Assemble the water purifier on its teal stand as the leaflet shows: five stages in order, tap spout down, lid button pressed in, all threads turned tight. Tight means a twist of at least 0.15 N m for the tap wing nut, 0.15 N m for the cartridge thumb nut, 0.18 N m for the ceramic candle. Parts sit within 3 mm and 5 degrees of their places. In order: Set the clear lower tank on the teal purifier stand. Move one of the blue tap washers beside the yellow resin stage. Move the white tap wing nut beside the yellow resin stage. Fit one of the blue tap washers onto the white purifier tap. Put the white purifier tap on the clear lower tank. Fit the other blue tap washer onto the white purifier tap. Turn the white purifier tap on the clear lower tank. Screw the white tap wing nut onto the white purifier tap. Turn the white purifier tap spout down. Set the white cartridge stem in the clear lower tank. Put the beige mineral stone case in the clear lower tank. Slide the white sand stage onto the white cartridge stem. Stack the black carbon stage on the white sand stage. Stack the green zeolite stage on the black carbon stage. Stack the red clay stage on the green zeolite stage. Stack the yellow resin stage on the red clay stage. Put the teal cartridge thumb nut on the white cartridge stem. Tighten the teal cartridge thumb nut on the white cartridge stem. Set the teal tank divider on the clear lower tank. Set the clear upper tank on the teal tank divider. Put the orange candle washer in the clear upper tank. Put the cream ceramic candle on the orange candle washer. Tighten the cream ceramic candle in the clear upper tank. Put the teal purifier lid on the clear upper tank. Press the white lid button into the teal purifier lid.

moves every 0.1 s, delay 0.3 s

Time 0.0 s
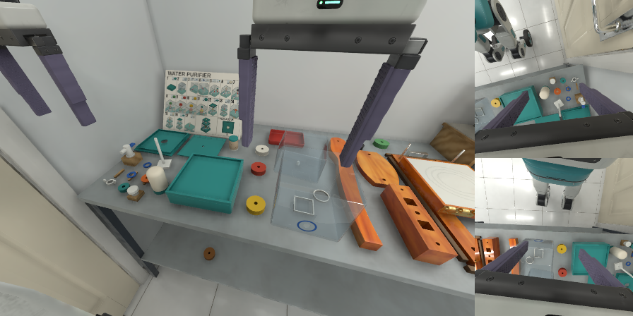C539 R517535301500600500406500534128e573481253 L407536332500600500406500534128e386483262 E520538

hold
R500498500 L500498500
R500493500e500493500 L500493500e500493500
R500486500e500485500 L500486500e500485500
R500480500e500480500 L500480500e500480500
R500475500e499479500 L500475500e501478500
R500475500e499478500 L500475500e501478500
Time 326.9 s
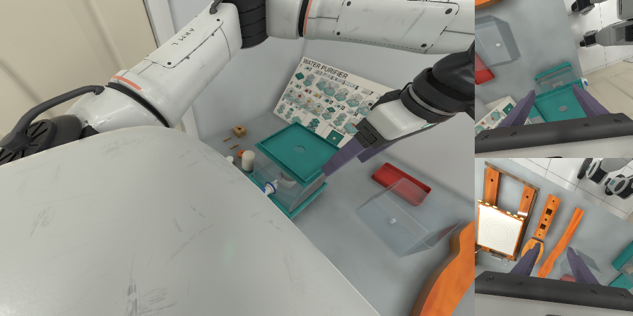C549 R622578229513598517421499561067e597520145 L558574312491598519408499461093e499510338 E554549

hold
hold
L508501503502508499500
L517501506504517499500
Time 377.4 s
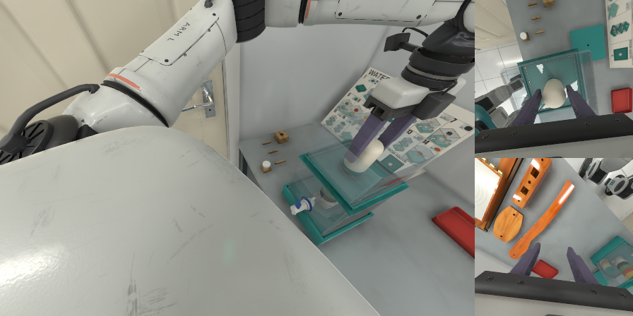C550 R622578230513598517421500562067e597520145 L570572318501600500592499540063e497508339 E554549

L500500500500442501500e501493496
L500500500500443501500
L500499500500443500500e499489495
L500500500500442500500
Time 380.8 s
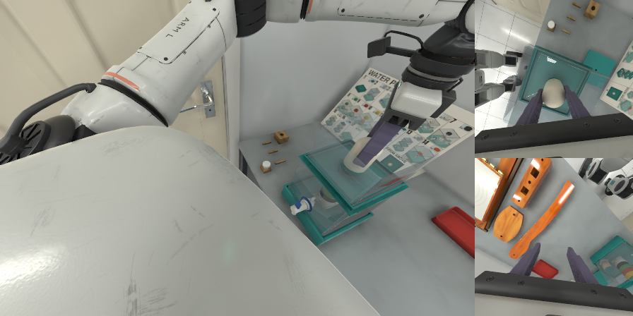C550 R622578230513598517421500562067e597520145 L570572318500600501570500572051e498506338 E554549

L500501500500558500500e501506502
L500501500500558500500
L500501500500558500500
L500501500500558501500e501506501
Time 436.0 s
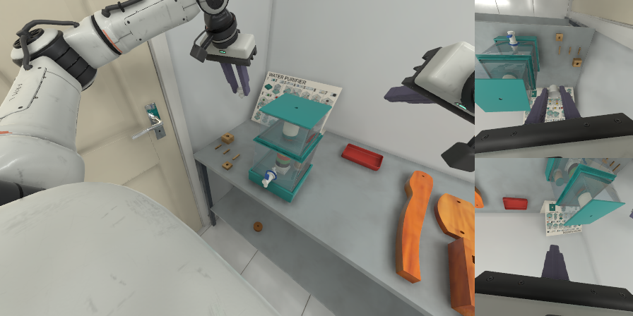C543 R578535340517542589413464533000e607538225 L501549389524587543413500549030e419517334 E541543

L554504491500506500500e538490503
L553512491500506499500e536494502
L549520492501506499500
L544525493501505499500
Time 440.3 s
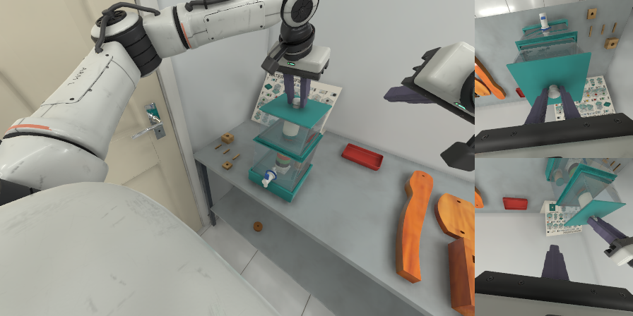C543 R579535341517542589413464533000e607538225 L543556376531587539423499564030e449513339 E541543

L501503498
L500503499
hold
hold
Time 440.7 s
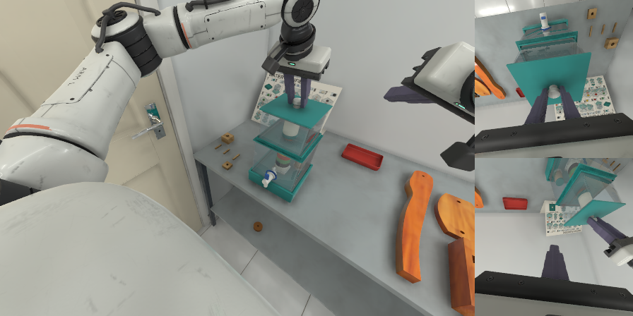C543 R579535341517542589413464533000e607538225 L543556376531587539423499564030e449513339 E541543

L500501499
L500501498
hold
hold
hold
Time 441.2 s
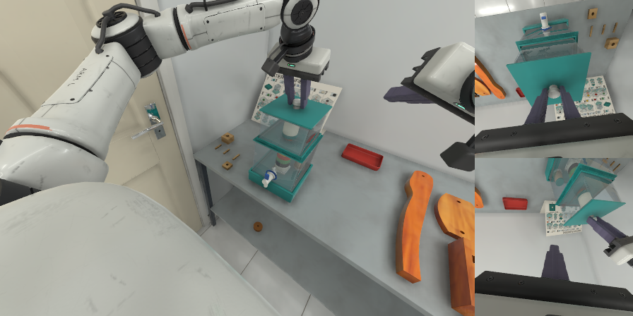C543 R579535341517542589413464533000e607538225 L543556376532586539423499564030e449513339 E541543

L501501499500501500516
hold
hold
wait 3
R500500500500500500540 L499494501
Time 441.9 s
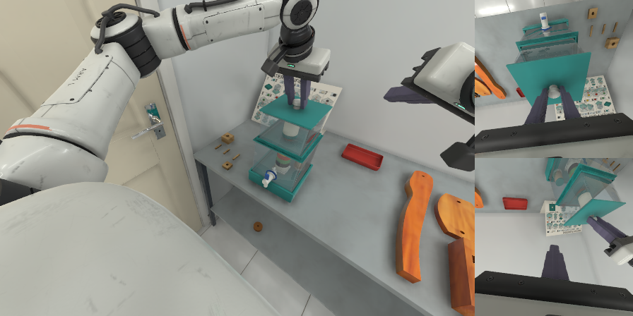C543 R579535341517542589413464533000e607538225 L543556376532586539423499564030e449513339 E541543

R500500500500500500540 L499484502500499500500
L500471502
L500459501e507480493
L500450501
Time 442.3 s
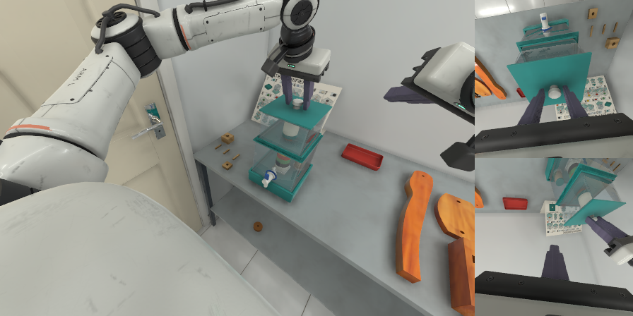C543 R579535341517542589413464533000e607538225 L543556376532586539423499564046e449513339 E541543

L500448500
R500500500 L500455500
L500465500
L500478500
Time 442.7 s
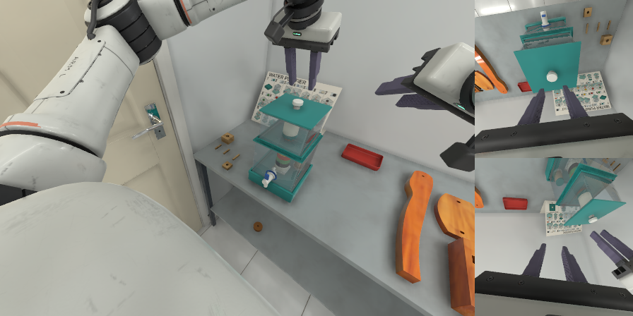C543 R579535341517542589413464533040e607538225 L543539376532586539423500564046e452506337 E541543

L500491500
hold
hold
hold
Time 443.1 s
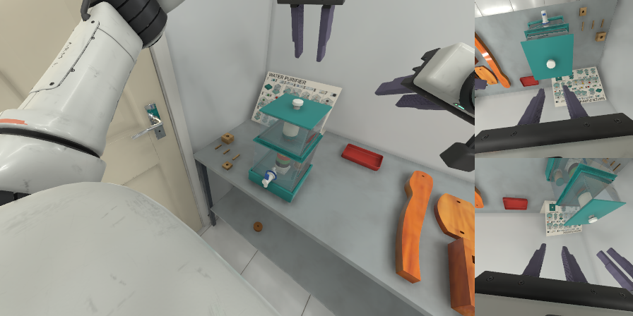C543 R579535341517542589413464533040e607538225 L543523376532587539423500564046e457500333 E541543

hold
hold
hold
hold
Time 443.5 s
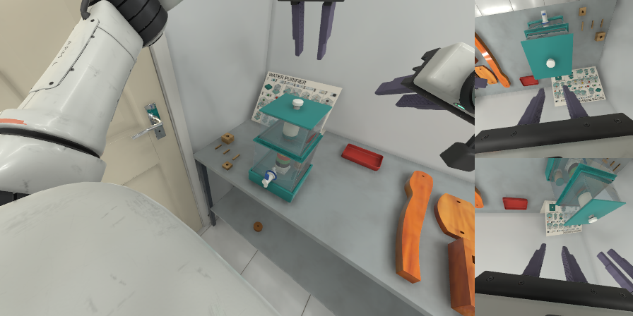C543 R579535341517542589413464533040e607538225 L543523376532586539423499564046e457499333 E541543

hold
hold
hold
hold
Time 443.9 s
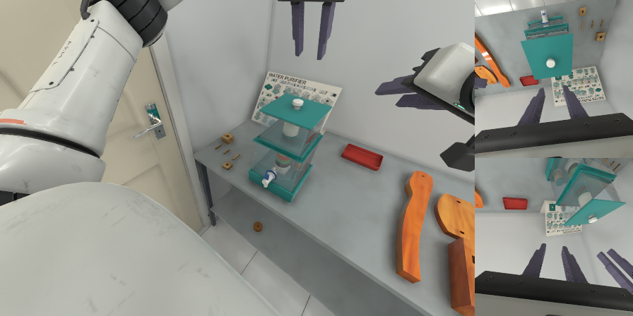C543 R579535341517542589413464533040e607538225 L543523376532586539423499564046e457499333 E541543

done
